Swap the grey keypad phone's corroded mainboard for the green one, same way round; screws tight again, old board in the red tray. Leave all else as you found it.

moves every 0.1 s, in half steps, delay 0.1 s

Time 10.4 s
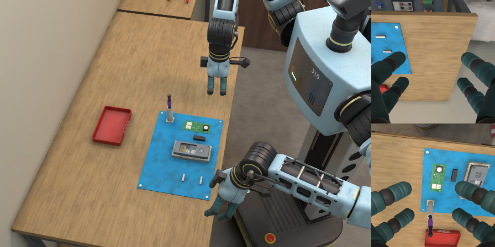C552 R521738470500600500493500400045t519470614i519531615m481531615r481469615e540649537 L518742375465594506483500401065t519541631i519459631m481459631r481541631e607688339

hold
R500502504t500501498i500498498m500498498r500502498
R480518506t500509494i500491494m500491494r500509494
R453540510t500509495i500491495m500491495r500509495
R423566515t500501500i500498499m500498499r500502499
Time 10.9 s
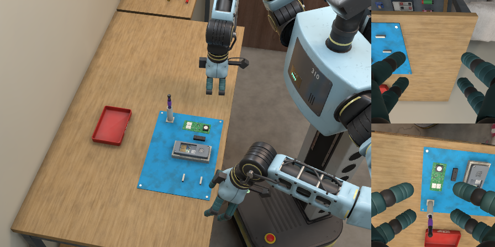C552 R518740471500600500493500400031t519477610i519524611m481524611r481476611e538650536 L518741375465594506483500401065t519541631i519459631m481459631r481541631e607688339

R401586519t500504497i500491495m500491495r500509495e436546478
R390596522500502502500t500504498i500494497m500494497r500506497e424564485
R386598522t500508495i500489493m500489493r500511493e421578489
R390590522t500500501i500502501m500502501r500498501e425586497
R397580519t500499502i500502502m500502502r500498502e434592504
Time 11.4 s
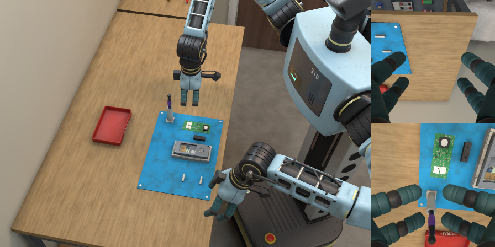C552 R497758474501600500492500400017t519482607i519516606m481516606r481484606e524663533 L518742375465594506483500401065t519541631i519459631m481459631r481541631e607688339

R411564516t500500501i500500502m500500502r500500502e447588509
R425550513t500500501i500501501m500501501r500499501e459578508
R439534509t500503498i500495498m500495498r500505498e468564507
R450520506t500500501i500500501m500500501r500500501e476552506
R468510505t500503499i500496499m500496499r500504499e486534505
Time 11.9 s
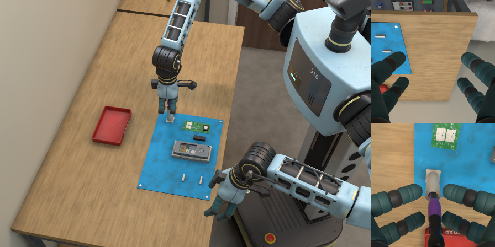C552 R481768476501600500492500400017t519483608i519516608m481516608r481484608e516677535 L518741375465594506483500401065t519541631i519459631m481459631r481541631e607688339

Rt500500501i500502502m500502502r500498502
Ri500502501m500502501r500498501
hold
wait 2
R500498502
R500496502e496512504
